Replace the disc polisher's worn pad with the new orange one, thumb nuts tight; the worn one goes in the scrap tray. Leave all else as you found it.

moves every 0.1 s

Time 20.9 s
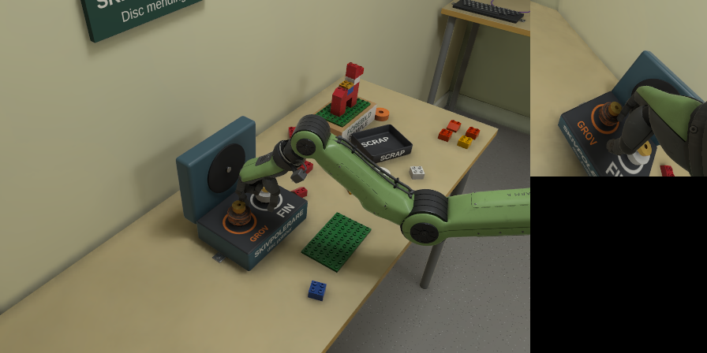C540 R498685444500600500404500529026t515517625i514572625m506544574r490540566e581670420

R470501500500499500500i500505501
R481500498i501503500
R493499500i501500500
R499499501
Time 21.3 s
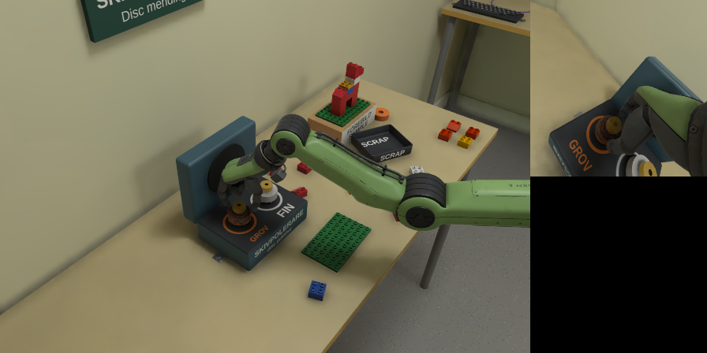C540 R488685444500600500404501528029t515517625i515579626m506544574r490540566e578661420

Ri500499500
hold
hold
hold
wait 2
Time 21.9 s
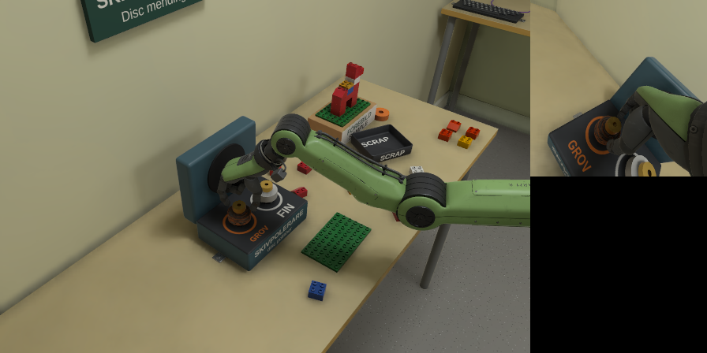C540 R488685444500600500404500528029t515517625i515578626m506544574r490540566e578661420

R499499496500499500500t500505500i500494500
R498498493
R499498494500499500500t500505500i500494500
Rt500505500i500494500
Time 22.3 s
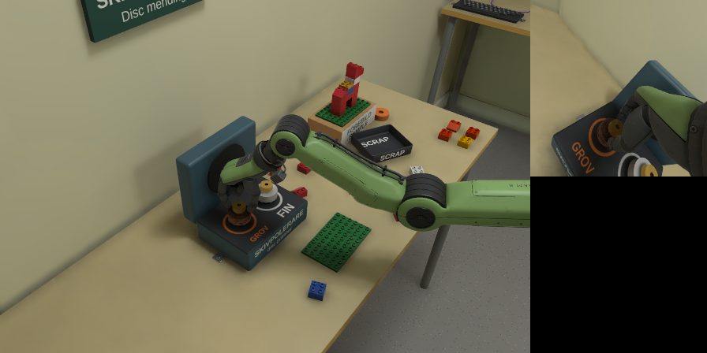C540 R488684442500600500404500527021t515522625i515571626m506544574r490540566e578661419

Rt500505500i500494500
Rt500505500i500494500
Rt500505500i500494500
Rt500501499i500497499
Rt501506498i501492498m500500499r500500499
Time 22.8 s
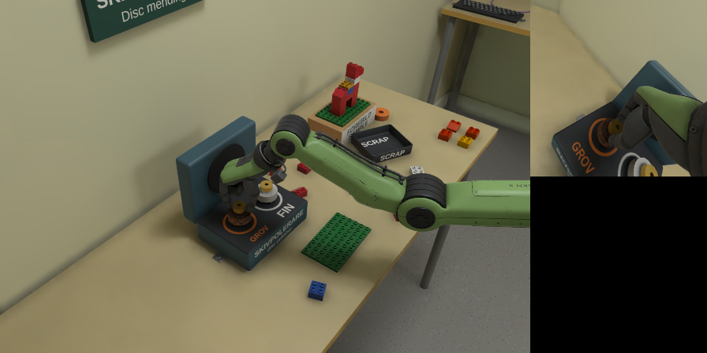C540 R488684442500600500404500527014t515526625i515567626m506544574r490540566e578661419

Rt501512497i502487496m500500497r500500497
Rt501515496i502484495
R500498499m500500497r500500497
R500494500m500500497r500500497
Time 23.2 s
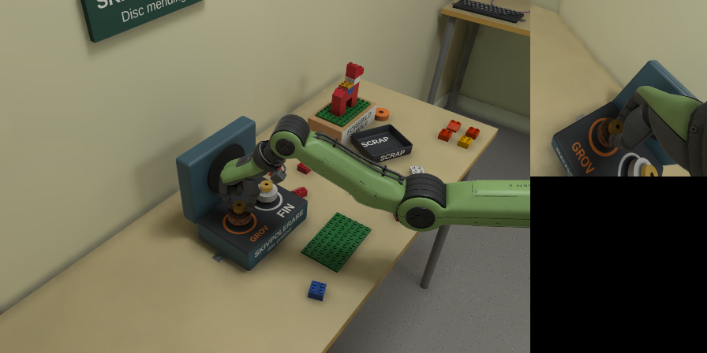C540 R488684442500600500404500527013t515527624i515566625m507544571r490540562e578661419

R500489499m500500497
R502489493500498500500m500500497r500500497
R505491485500497500500
R508496474500494500500m500500497r500501497
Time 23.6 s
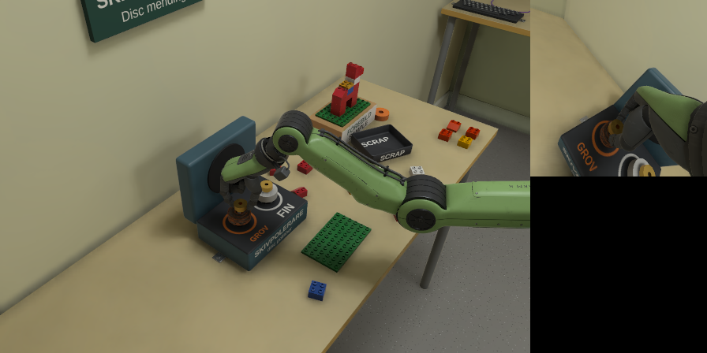C540 R489680438500600500403500524013t515527624i515565625m507544567r490540559e577661418

R510500467500492500500
R509510470500492500500m500500497r500501498
R506519478500494500500
R503526489
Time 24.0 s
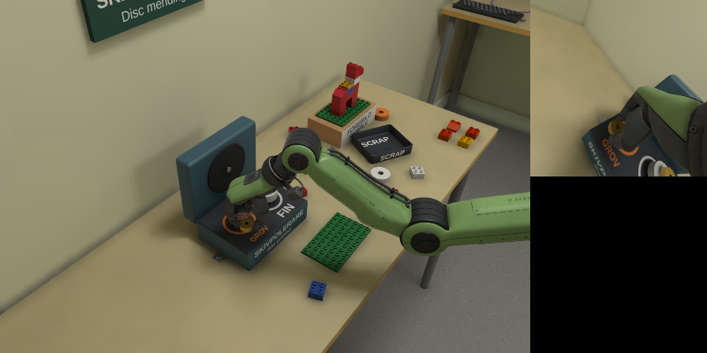C540 R492685427500600500401500514013t515527624i515565625m507544564r490541557e579670412

R501526496m500501499r500501499
R500521499
R500514499t501511497i502489497
R500507500t500504499i500496499
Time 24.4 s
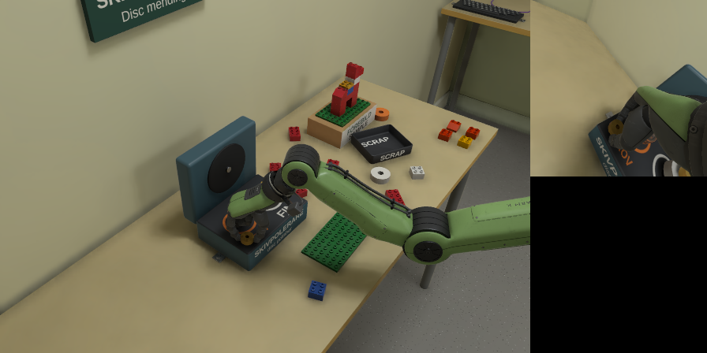C540 R492693427500600500401500513014t515526624i515565625m507545563r490542556e581675411

R500502500t500499500i500501500m500499501r500499501
Rt500498500i500502500
Rt500497500i500504500
Rt500496500i500504500
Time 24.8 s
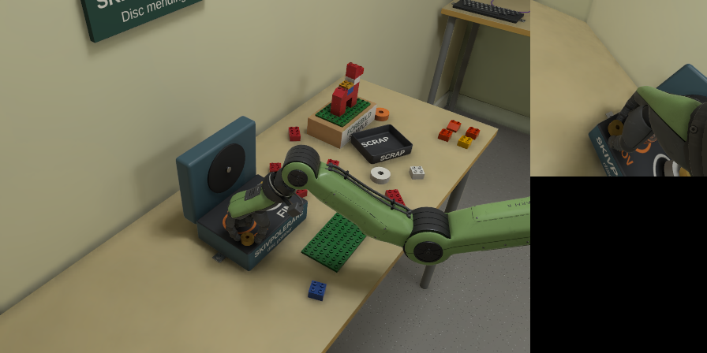C540 R492693427500600500401500513017t514524624i515567625m507544564r490541557e581675411

Rt500492500i500510500m500499504r500499504
Rt501492500i500510500m500500506r500499505
Rt501493500i500509500m500500506r500499506
Rt500499500m499500506r500500505
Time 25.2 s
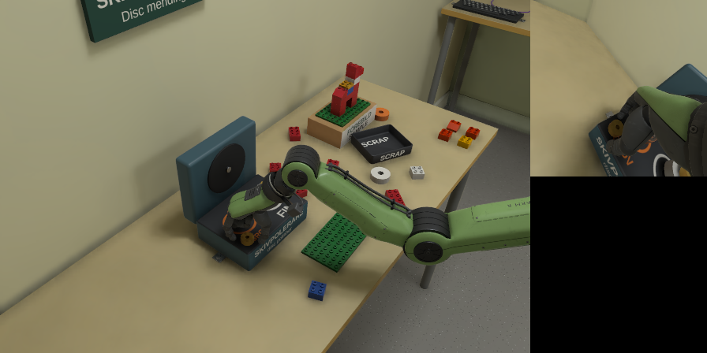C540 R492693427500600500401500513031t515515624i515578625m507543570r490540563e581675411

Rt500502500r500500504
Ri500501500
Ri500499500
hold
Ri501498500m500500501
R500499500t500501500i501500500
R500490500499502500500t500498500i500502500
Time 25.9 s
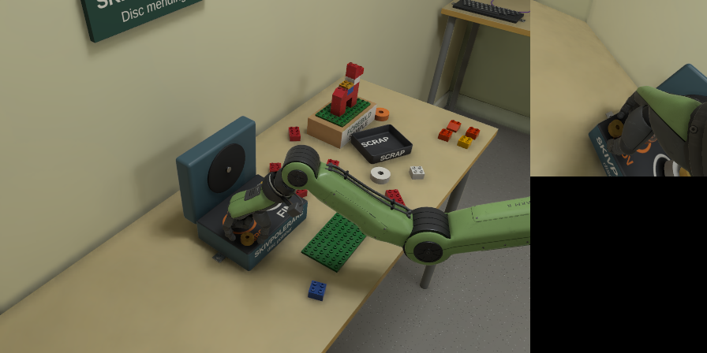C540 R492693427500600500401500513028t515518624i516578625m506543574r490540566e581675411

R500480501497505500500t500493500i500506500
R500474502495508501500t500489500i500508500
R500475504494509502500t500491500i500506500
R499480507494512503500
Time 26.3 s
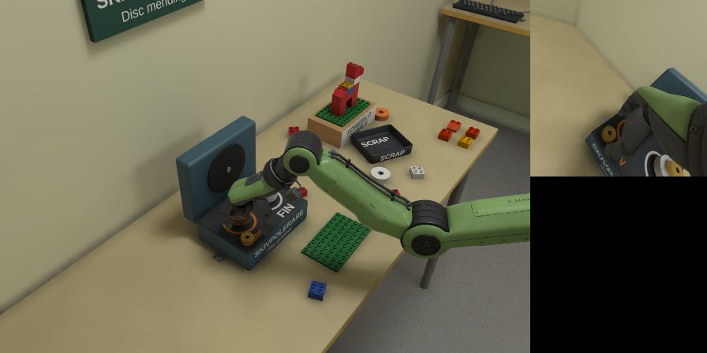C540 R492684428498600494403499523041t515508624i515586625m506543574r490540566e579671412

R498488511493514503500
R497495514492515504500
R497498515492515505500
R498500515492515506500
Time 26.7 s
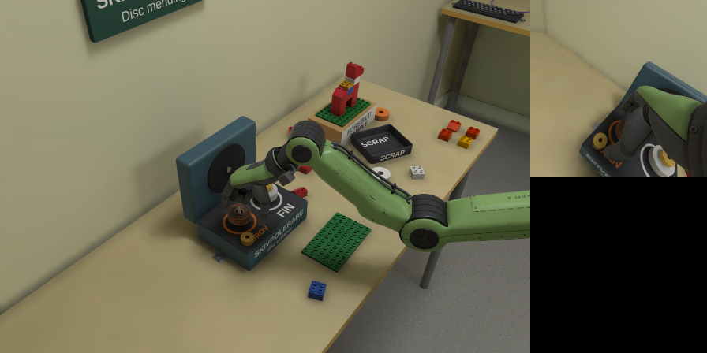C540 R491681433490598484410498544043t515507624i515587625m506543574r490540566e580670415

R497500516493514507500
R497501517493514507500
R497502517493514508500
R498505514494512507500
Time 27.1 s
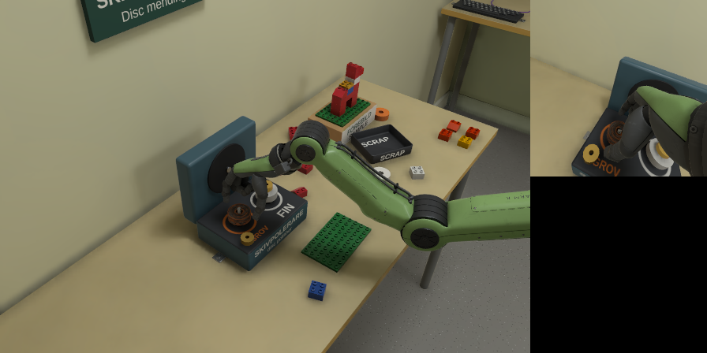C540 R489681438477595478420495560044t515507624i515587625m506543574r490540566e582674418

R499508512495509506500
R499514508497506504500
R499518504t500505500i500495500
R500517501t500513500i500487500
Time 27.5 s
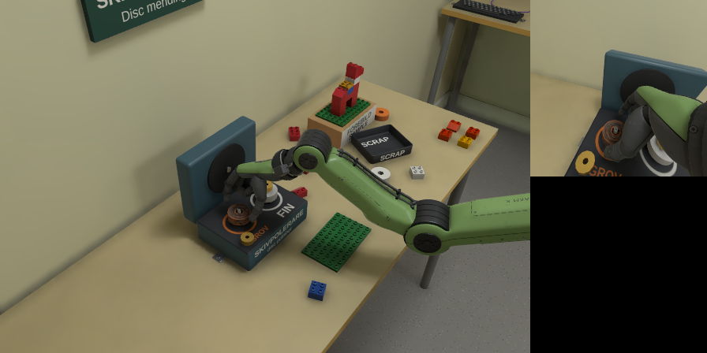C540 R488686442467591475428493569042t515507624i515586625m506543574r490540566e585678419

R500511500t500505500i500495500m500500499
R500506500i500498500m500501500
Rt499500500i500497500
Rt500506500i500492500m500500499r500500499
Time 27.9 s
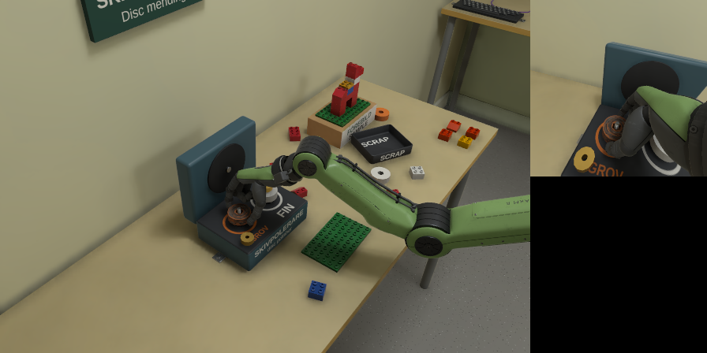C540 R488689443467591475428493569033t515513624i515579625m506544574r490540566e586680419

Rt501511499i501488499m500500497r500500497
Rt501512498i501488498
Rt501513498i501487498m501500497r500500497
Ri501487498m501500497r500500497
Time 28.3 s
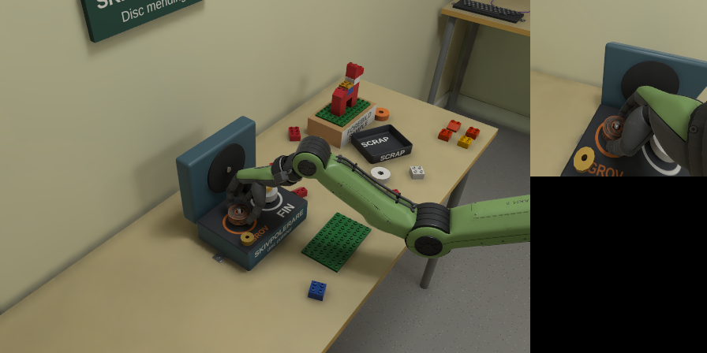C540 R488689443467591475428493569029t515516624i515576625m506544570r490540562e586680419

Rm500500497
Rt501512499m500500497r500500497
R500494500
R501487500m500500497r500501497
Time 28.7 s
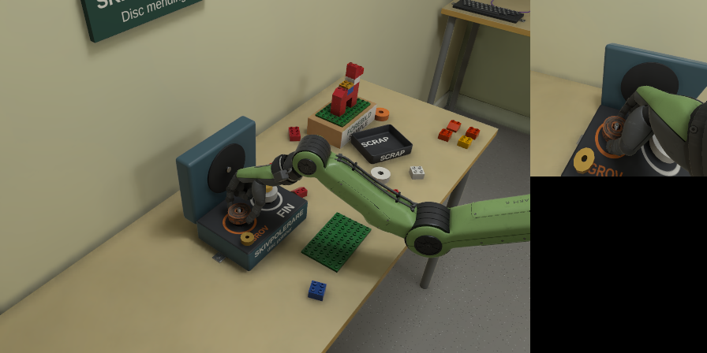C540 R488689443468591475428493569028t515517624i515575625m506544567r490540559e585679419

R501477499
R503471499m500500497r500501498
R511472498500501501500
R523480497
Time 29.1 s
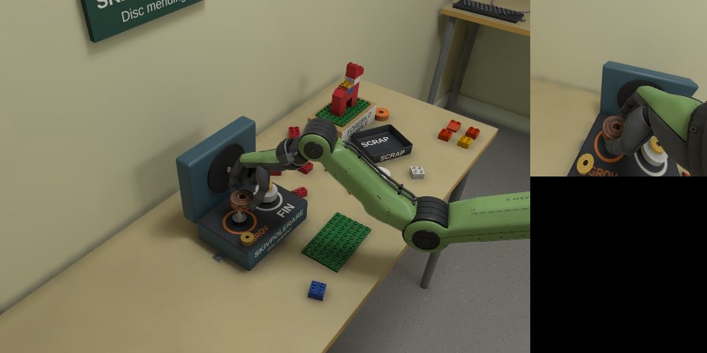C540 R491677442466591475429492570028t515516624i515575625m506544564r490542556e584676419

R536489496500502500500m500501499r500502499
R543495495500502499500
R537500496500502499500
R524501497
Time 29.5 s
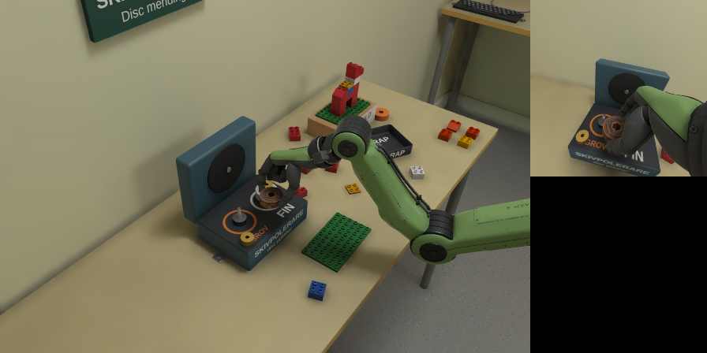C540 R507675441466591477431492572028t515516624i515575625m506545563r490543555e590685419

R511501498
hold
hold
hold
B500500499
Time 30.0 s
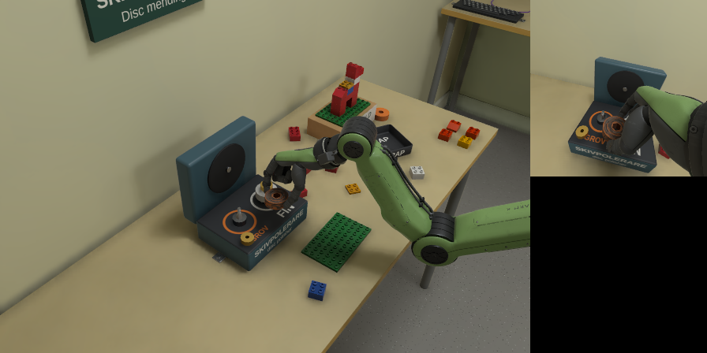C540 R508675440466591476431493572028t515516624i515575625m506545563r490543555e591687419

B502500494
B505500483
B509500469
R501501501 B513499456
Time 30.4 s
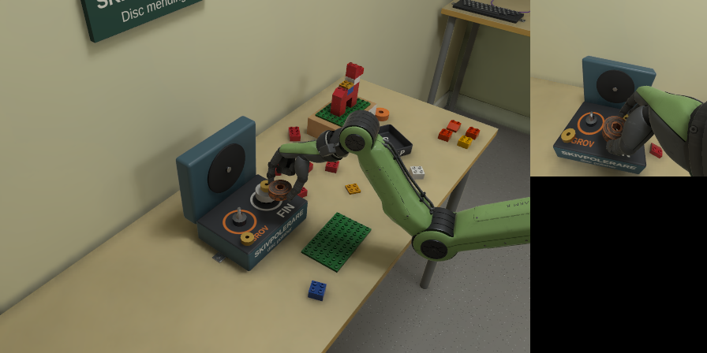C540 R511675450465591479435493575028t515516624i515575625m506545563r490543555e592687423

R501500502 B517499445
B519499437
B521499430
R501500500 B523498423
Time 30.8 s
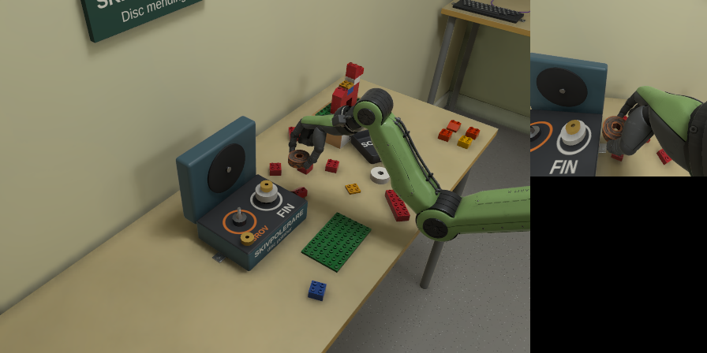C540 R523675475462591484448493585028t515516624i515575625m506545563r490543555e598687437

B524498419
R501501501500501500500 B524498418
B524498420
R500499500500500500500 B524498422
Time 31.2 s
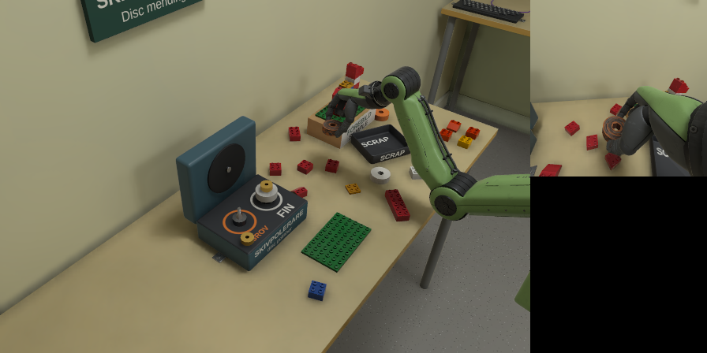C540 R550675511459591495472493596028t515516624i515575625m506545563r490543555e611687452

B522498428
B519498436
R500500499 B516499446
B514499456
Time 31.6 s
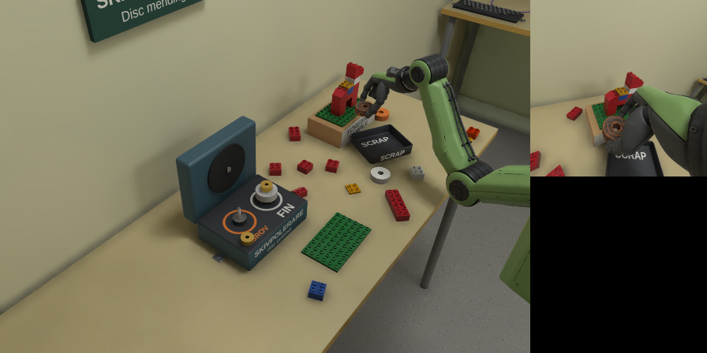C540 R573675531459591502489493599028t515516624i515575625m506545563r490543555e624687463

B510499468
R499500500 B506499480
R499499499
hold
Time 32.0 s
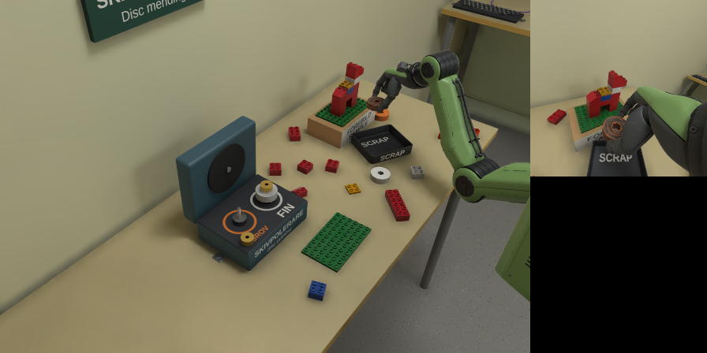C540 R580675536459591504494493600028t515516624i515575625m506545563r490543555e629687466

hold
R500500500
hold
R500500500500500500500
Rt500512498
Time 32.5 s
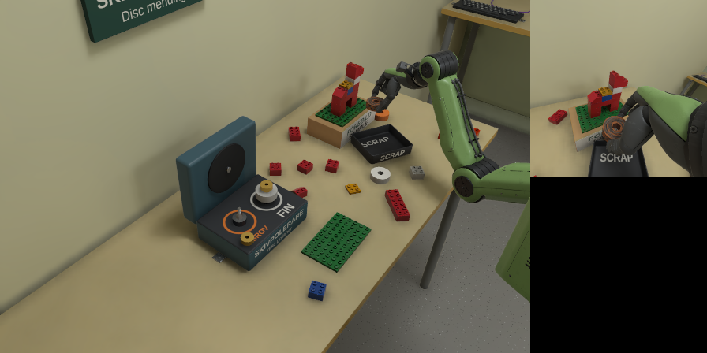C540 R579675535459591504494493600028t515516624i515575625m506545563r490543555e628687466

hold
hold
R503507498 B500500500
R506515496500501500500
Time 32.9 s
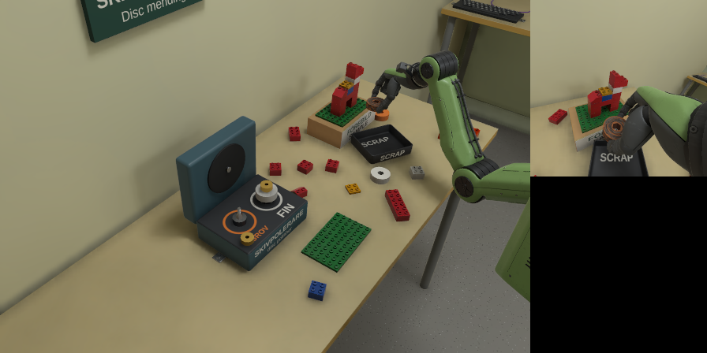C540 R580676535459591504494493600028t514517624i515575625m506545563r490543555e629688466

R510527494500502500500
R512534493500502500500
R512535492500502500500
R511530493500502500500
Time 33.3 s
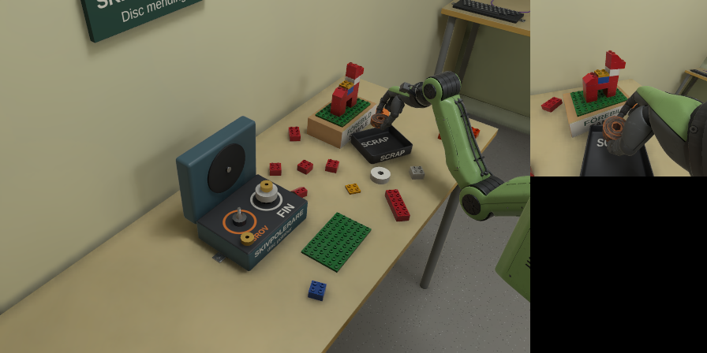C540 R584689532459591505497493600028t514517624i515575625m506545563r490543555e634697459

R508522495
R505513497
R502506499
hold
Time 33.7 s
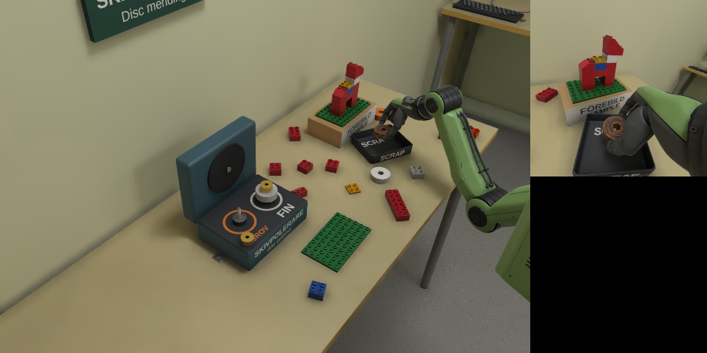C540 R587696531459591506498493600028t514517624i515575625m506545563r490543555e637702456

R500501500
hold
hold
hold
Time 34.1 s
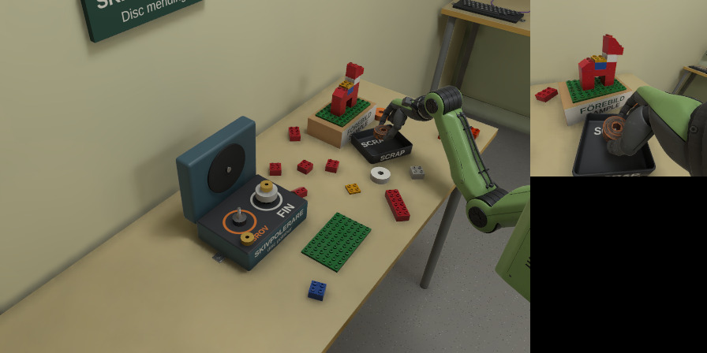C540 R587696531459591506498493600028t514517624i515575625m506545563r490543555e637702456

R501508501500501500500
R502518502
R501523501
R500521501
